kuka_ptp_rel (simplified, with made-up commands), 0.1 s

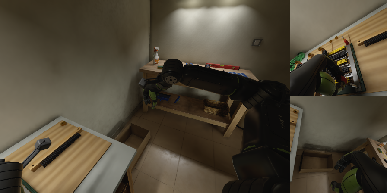R joints 110 69 -92 118 76 -77 51, 468 -285 262, -1 0 -100, 100 0 -1, 30, tips 15 24 124, 24 69 125, 6 69 125, -10 40 66, -21 39 59. L joints 98 46 -99 136 68 -112 139, 370 216 158, -1 0 -100, -61 -79 0, 11, tips 15 -33 124, 23 -58 125, 6 -59 125, -10 -43 56, -22 -42 51. Torso joints 448. Base. Camera 100 -46 588, 73 -42 -54, -50 -87 0

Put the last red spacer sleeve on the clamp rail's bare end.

R: PTP_REL {A1 0.16, A2 -0.06, A3 0.10, A4 -0.09, A5 0.18, A6 -0.17, A7 -0.08}
R: GRIP(30.1)
L: PTP_REL {A1 0.66, A2 -0.59, A3 -0.27, A4 -0.06, A5 0.73, A6 0.14, A7 0.54}
L: GRIP(0.0)
SET_torso({t1 -1.5})
